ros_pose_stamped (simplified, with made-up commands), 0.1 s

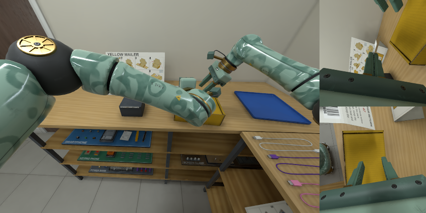R 690 -215 166, 23 45 -86, 97 -3 24, 44. L 617 -91 203, 97 -3 -24, -24 0 -97, 0. Base. Head 0 37. Camera 208 0 414, 80 0 -60, 0 -100 0
right_pose: {position: {x: 0.6896, y: -0.2154, z: 0.1656}, orientation: {x: -0.674, y: -0.691, z: -0.249, w: 0.078}}
right_gripper: {position: 0.0438}
left_pose: {position: {x: 0.6171, y: -0.0914, z: 0.2025}, orientation: {x: -0.550, y: 0.564, z: -0.443, w: 0.429}}
left_gripper: {position: 0.0001}
base: {forward: 0.0000, left: 0.0000, turn_left: 0.000}
head: {pan: 0.001, tilt: 0.649}

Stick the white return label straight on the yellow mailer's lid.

right_pose: {position: {x: 0.6896, y: -0.2156, z: 0.1656}, orientation: {x: -0.674, y: -0.691, z: -0.249, w: 0.078}}
left_pose: {position: {x: 0.6172, y: -0.0918, z: 0.2024}, orientation: {x: -0.550, y: 0.564, z: -0.442, w: 0.429}}
left_gripper: {position: 0.0002}
base: {forward: 0.0148, left: -0.0025, turn_left: -0.054}
